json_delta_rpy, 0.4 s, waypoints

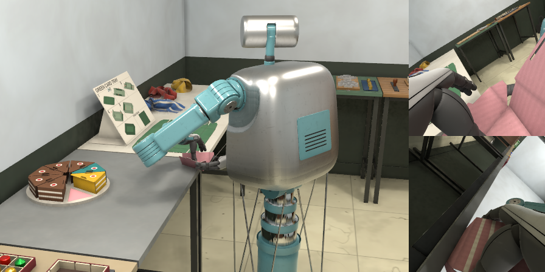R 336 102 824, 87 50 -5, -50 87 4, 96, tips 16 -19 119, 21 106 122, 4 111 121. L 386 79 827, -9 -32 -94, -52 82 -23, 96, tips 16 8 122, 21 -106 124, 5 -107 126. Base. Camera -1181 1403 1598, 72 -62 -31, -65 -76 0

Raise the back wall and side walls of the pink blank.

{"right": {"position": {"x": 26.9, "y": 14.9, "z": 0.3}, "rotation": {"roll": -0.1, "pitch": 0.1, "yaw": -0.1}, "grip": 0.91, "thumb": {"thumb_x": -1.0, "thumb_y": 12.1, "thumb_z": 3.6}, "index": {"index_x": 0.0, "index_y": -11.7, "index_z": 4.1}, "middle": {"middle_x": -0.6, "middle_y": -7.3, "middle_z": 3.0}}, "left": {"position": {"x": 25.1, "y": 14.1, "z": -4.1}, "rotation": {"roll": -0.7, "pitch": -0.1, "yaw": 0.0}, "thumb": {"thumb_x": -0.2, "thumb_y": -1.2, "thumb_z": 0.1}, "index": {"index_x": 0.4, "index_y": -0.2, "index_z": 0.1}}, "base": {"forward": 0.0, "left": -0.1, "turn_left": 0.0}}
